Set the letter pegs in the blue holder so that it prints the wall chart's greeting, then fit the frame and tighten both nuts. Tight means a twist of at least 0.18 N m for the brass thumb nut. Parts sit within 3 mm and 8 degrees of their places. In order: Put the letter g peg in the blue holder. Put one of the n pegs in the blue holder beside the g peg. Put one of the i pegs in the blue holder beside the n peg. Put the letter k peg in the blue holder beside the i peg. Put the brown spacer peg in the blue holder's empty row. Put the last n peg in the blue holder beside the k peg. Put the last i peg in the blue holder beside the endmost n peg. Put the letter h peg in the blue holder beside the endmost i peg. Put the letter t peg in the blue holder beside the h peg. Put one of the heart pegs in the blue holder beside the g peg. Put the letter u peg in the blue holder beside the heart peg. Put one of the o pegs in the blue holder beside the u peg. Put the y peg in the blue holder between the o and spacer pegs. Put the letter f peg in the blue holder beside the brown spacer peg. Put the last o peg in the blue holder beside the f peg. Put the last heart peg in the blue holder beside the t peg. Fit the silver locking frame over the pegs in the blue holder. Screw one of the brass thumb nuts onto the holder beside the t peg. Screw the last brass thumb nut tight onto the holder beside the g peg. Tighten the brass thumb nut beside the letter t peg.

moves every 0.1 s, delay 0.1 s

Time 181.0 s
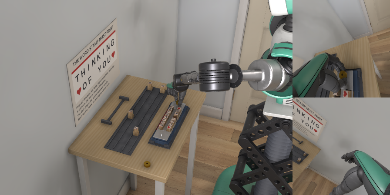C537 R560668658500600499408501538096t515488623i521606624m504606625r487607622l472604602e663630676 L534764590499600502504502400017t515469624i524437624m506437624r490457556l478458551e550671496

L500501500500519499500
L500501500500519499500t502477491i498510497m499510496e499528495
L500501500500530499500
L500501500500545499500t501476491i498511497m500511496
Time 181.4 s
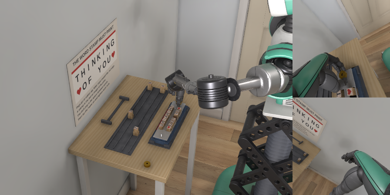C537 R560668658500600499408501538096t515488623i521606624m504606625r487607622l472604602e663630676 L534764590500600502473502404016t516468623i524437624m506437624r490457556l478458551e549683494

L501501501500555499500m500511496
L501500501500558499500
L501500501500559499500t501478492e485511551
L501500501499559499500t500479493i498510497m500510497
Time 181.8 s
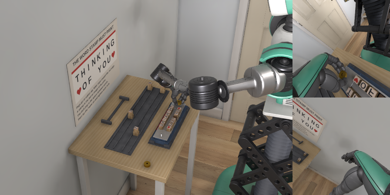C537 R559668658501600499408501538096t515488623i521606624m504606625r487607622l472604602e663630676 L534764590501600502413502450016t516468624i524437625m506437625r490457556l478458551e544690510

L501500501499558499500t500480494m500509497e491503557
L501500501499558499500t500481494i498509497e495498555
L501500500499559500500t500482494i499508498m500507497e499493550
L501500500498559500500t499483494i499507497m500506497
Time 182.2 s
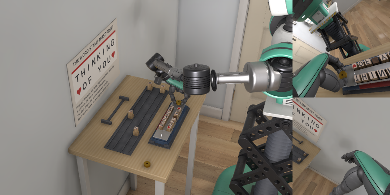C537 R560668658501600499408501538096t515488623i521606624m504606625r487607622l472604602e663631676 L534764590502600501404502529017t516469624i523437625m506438625r490457556l478458551e541690530

L501500500498559500500t499484495i499507498e504493535
L501500500499558500500
L501499500499546500500t500482494i498508497m500508497e503489517
L501499500499530500500t500481493i498509497
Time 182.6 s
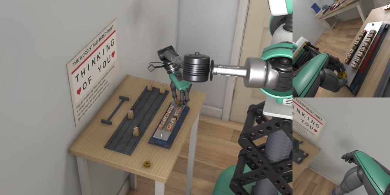C537 R560668658501600499408501538096t515488623i521606624m504606625r487607622l472604602e663630676 L534764591502600499445502584017t516469624i524437625m506437625r490457556l478458551e542688540

L500500500499515501500
Lt500480493i499510497m500509497
hold
L500499499499500500500t499486496i499507498m500507498
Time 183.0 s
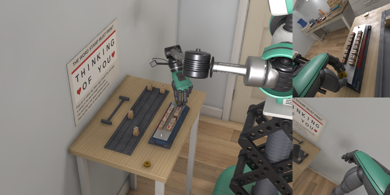C537 R560668658500600499408501538096t515488623i521606624m504606625r487607622l472604602e663630676 L534764591501600498462502593017t516469624i524437625m506437625r490457556l478458551e543685542

hold
Lt499487496m500506497
Lt499491498i499504499m500504499
Lt500498500i500501500m500501500
L501499499500499500500t500501500i500499500m500499500
L501499500500497500500i500499500m500498500
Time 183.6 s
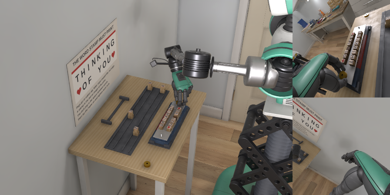C537 R560668658500600499408501538096t515488623i521606624m504606625r487607622l472604602e663630676 L534764590501600497462503592020t515471625i524437625m506437625r490457556l478458551e543686542

L500499500500490500500t500501500i500498500m500498500
L500498500500470500500t500501500i500497500m500497500
L500496499500451501500t500503500i500496500m500497500e497507483
L500495499500442500500t500503499i500498500m500497500e497505472
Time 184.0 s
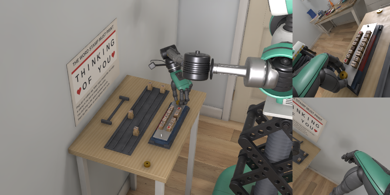C537 R560668658500600499408501538096t515488623i521606624m504606625r487607622l472604602e663630676 L535763591502600498438503579024t515473625i524434625m506434625r490457556l478458551e543687541

L500495499501440500500e496502466
L500496499501440500500t500501500m500498500r500501504l501502502e498502456
L500497499500440500500i500499500l500501503e501500450
L500498499500439500500r500502507l501502506
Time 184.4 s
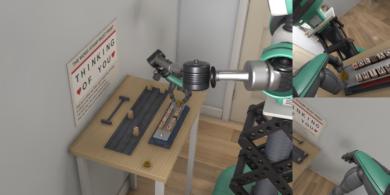C537 R560668658500600499408501538096t515488623i521606624m504606625r487607622l472604602e663631676 L534761590502600500400502497029t515475624i524432625m506431625r490458559l478459553e541688523

L500499499501439500500m501500500l500501504e509496443
L501499500501439501500r499499503
L501499500501441501500r500500502l500500502e517490447
L501500500501443500500r500500502
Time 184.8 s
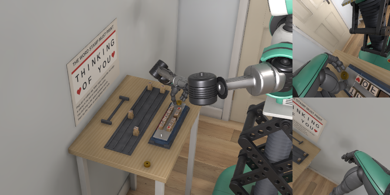C537 R560668658500600499408501538096t515488623i521606624m504606625r487607622l472604602e663631676 L534761590501600500428501431029t515475624i524431625m507431625r490459563l478460557e544687507

L500499500501447500500e516482466
L501499500501456501500l500500501
L501499500501465501500r500501501
L501500500501470501500
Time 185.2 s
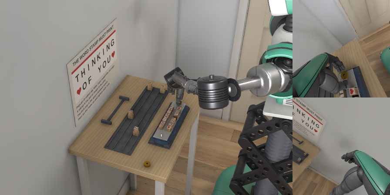C537 R560668658501600499408501538096t515488623i521606624m504606625r487607622l472604602e663631676 L534761590500600502493502400029t515475624i524431625m507431625r490459565l478460559e551679493

L501499500501472500500e503489496
Re500501500 L502499501500471500500l501501501e504507491
L500500500500469500500
L498499500500467501500
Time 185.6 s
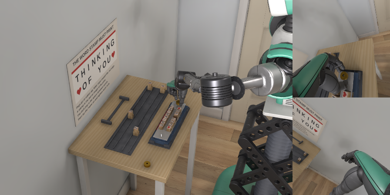C537 R560668658501600499408501538096t515488623i521606624m504606625r487607622l472604602e663631676 L535761590500600502533502406029t515475624i524431625m507431625r490460566l479461560e552679490

L499499501500465501500
L500499501500456501500
L500499501500448501500
L499499501500442501500e480512541
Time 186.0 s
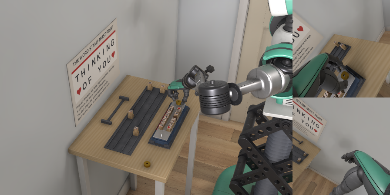C537 R560668658500600499408501538096t515488623i521606624m504606625r487607622l472604602e663631676 L534761590499600501580502440029t515475624i524431625m507431625r490460566l479461560e550685494

L499500502500441501500
L500501501499440501500e481513559
L501502500499439501500
L501503500498439500500e492519556
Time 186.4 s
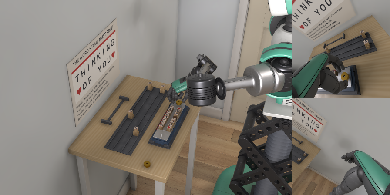C537 R560668658501600499408501538096t515488623i521606624m504606625r487607622l472604602e663631676 L534761590498600501600502508029t515475624i524431625m507431625r490460566l479461560e544689509

L502505500498442499500e496507553
L502505500498456500500e498494541
L501504500498473500500e499490527
L500503500499487500500e500494513
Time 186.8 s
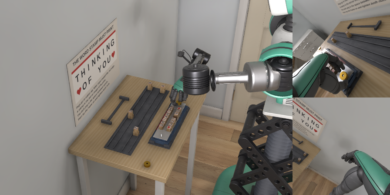C537 R560668658501600499408501538096t515488623i521606624m504606625r487607622l472604602e663630676 L534764590498600498569503573029t515475624i524431625m507431625r490460566l479461560e542691530

L500501500
hold
hold
hold
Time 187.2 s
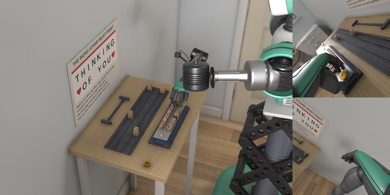C537 R560668658501600499408501538096t515488623i521606624m504606625r487607622l472604602e663630676 L534764590498600498566503575029t515475624i524431625m507431625r490460566l479461560e542691532

Lt500495500i500504500m500505500
hold
Lt500495500m500505500
Lt500501500i500504500m500504500
Lt500494499i500502500m500503499
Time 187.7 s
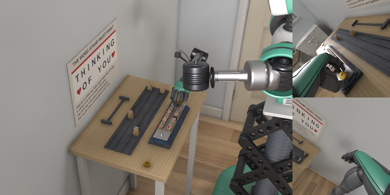C537 R560668658500600499408501538096t515488623i521606624m504606625r487607622l472604602e663630676 L534764591498600498566503575021t515472625i524437625m507436626r490460566l479461560e542691532

Lt501485496i499505499m499507497r500500497l500500498
Lt502477492i499508497m499509495l501500497
Lt502480493i499506497m499508496r500500497
L500500499500505500500t501482494i499507498m500510496r500500497l501499497
L500499499500516500500r500500497
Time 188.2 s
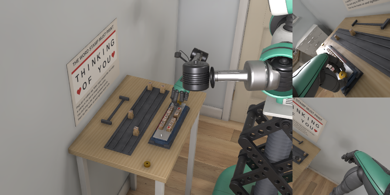C537 R560668658500600499408501538096t515488623i521606624m504606625r487607622l472604602e663630676 L534764591498600498566503575017t516469624i524437624m506436625r490460563l479461557e542691531

L500499499500531500500i499508498r500500497l500500498
L499500499500547499500t500481494m499511496r500500497l500500498e500481470
L499500499500558499500t500482495m499510497l500500498
L500500499500563500500t500481494m499510496r500499497l500499498e508480449
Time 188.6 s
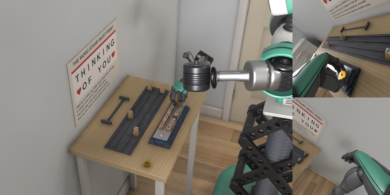C537 R560668658500600499408501538096t515488623i521606624m504606625r487607622l472604602e663630676 L534764591498600499590502544017t516469624i524438625m506437625r490460560l479461554e541687525

L500500499500564500500t500479493m500510496l500499498
L500501499500564499500t500480493e518486442
L500501499500562499500t500482494i499506498m500509496r499499499l500499499
L500501499501559499500t499483495m500508497e516482466
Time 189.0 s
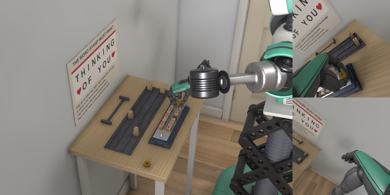C537 R560668658500600499408501538096t515488623i521606624m504606625r487607622l472604602e663630676 L534764590498600500586502449017t516469624i524438625m506437625r490459557l479459552e548679499

L500501499501553499500t499484495i499505499r500498499l500499499
L500501499501539499500
L499501500501526500500t499485496r500498499
L499501500501519499500e499479515
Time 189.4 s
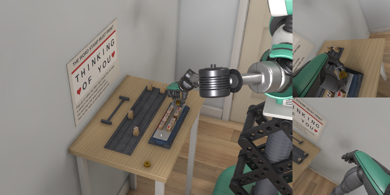C537 R560668658500600499408501538096t515488623i521606624m504606625r487607622l472604602e663631676 L535764590499600502537502407017t516469624i524438625m507437625r490458556l478458551e550669497

L499501499500517499500e499487511
L499501500500516500500t499487496i499504498m499508497e499496504
L499501500500516500500t499490497i499503499m500506498
L500501501500517500500
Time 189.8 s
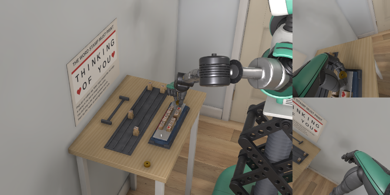C537 R560668658500600499408501538096t515488623i521606624m504606625r487607622l472604602e663631676 L535764590499600502517502402017t516469624i524438625m506437625r490457556l478458551e550665500

Re500500501 L500501501500523499500t499488496e499545481
L500501500500532499500t498486496i500504499m499507497e498554486
L500501499501537499500t499485496e497550496
L500501500501543499500t499484495i499505498m500508497
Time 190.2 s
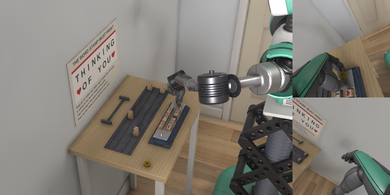C537 R560668657500600499408501538096t515488623i521606624m504606625r487607622l472604602e663631676 L534764590500600502479502402017t515470624i524438625m506437625r490457556l478458551e549684494

L500501500500552499500m500508497
L500501501500560499500
L500500501500563499500e483510556
L500500501500564499500t499483494i499506498m500509496
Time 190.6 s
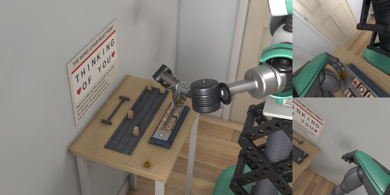C537 R560668658500600499408501538096t515488623i521606624m504606625r487607622l472604602e663631676 L534764590501600502419502442017t516469624i523438624m506437625r490457556l478458551e544691509

L501500501499564499500i499507498m500510496e491502562
L501500501499564499500t499482494e496496558
L501500501499564500500t499481494
L501500501499564500500e502492545
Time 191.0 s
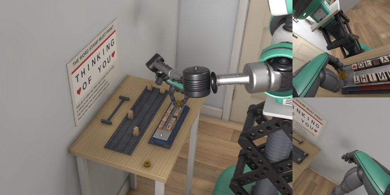C537 R559668658501600499408501538096t515488623i521606624m504606625r487607622l472604602e663631676 L534764590502600501404502526017t516469624i523438624m506437625r490457556l478458551e542691531

L501499501498564500500t498481494
L502499501498556500500
L501499501498538500500e502493515
L501499500499520500500
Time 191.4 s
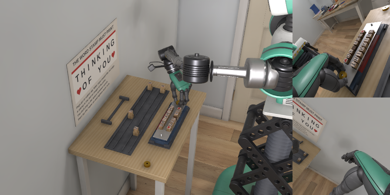C537 R560668658501600499408501538096t515488623i521606624m504606625r487607622l472604602e663631676 L534764591501600499452502588017t516469624i523438625m506437625r490457556l478458551e543687541

Lt497483494
Lt497484495i499506498
Lm499509496
hold
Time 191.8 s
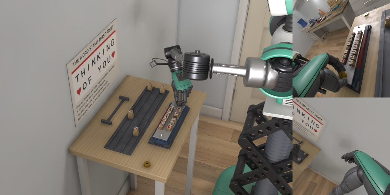C537 R559668658501600499408501538096t515488623i521606624m504606625r487607622l472604602e663631676 L534764591501600498462502593017t515469624i523438625m507437625r490457556l478458551e543687542

Lt498487496i500505499m500507497
Lt499495499i500502500m500503499
Lt500501500i500499500m501500500
L501499500499498500500t500501500m500499500
L501499500499494500500t500501500i500498500m500498500
